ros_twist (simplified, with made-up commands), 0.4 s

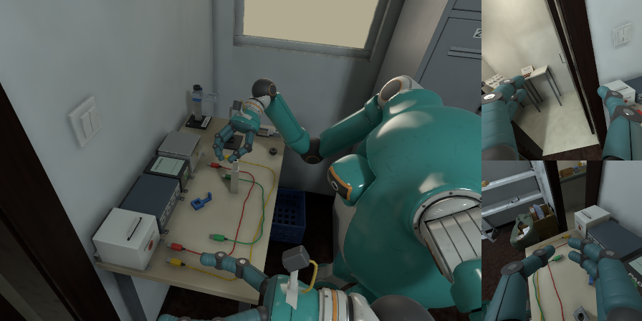R 463 -14 210, 25 87 -42, 93 -33 -13, 19, tips 0 -19 146, 12 18 147, -12 18 147. L 382 438 376, 100 2 -8, -2 -92 -39, 113, tips 0 66 146, 12 -64 147, -12 -64 147. Base. Camera 300 606 745, 15 -74 -65, -97 -23 4

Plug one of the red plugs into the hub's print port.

right_twist: {linear: {x: 0.037, y: -0.101, z: -0.014}, angular: {x: -0.35, y: 0.03, z: -0.50}}
right_gripper: {position: 0.020}
right_thumb: {thumb_x: 0.000, thumb_y: 0.000, thumb_z: 0.000}
right_index: {index_x: 0.000, index_y: 0.000, index_z: 0.000}
right_middle: {middle_x: 0.000, middle_y: 0.000, middle_z: 0.000}
left_twist: {linear: {x: 0.123, y: -0.081, z: -0.130}, angular: {x: -0.01, y: 0.25, z: 0.00}}
left_gripper: {position: 0.088}
left_thumb: {thumb_x: 0.000, thumb_y: -0.019, thumb_z: 0.001}
left_index: {index_x: 0.000, index_y: 0.034, index_z: 0.000}
left_middle: {middle_x: 0.000, middle_y: 0.034, middle_z: 0.000}
cmd_vel: {linear: {x: 0.000, y: 0.000}, angular: {z: 0.000}}
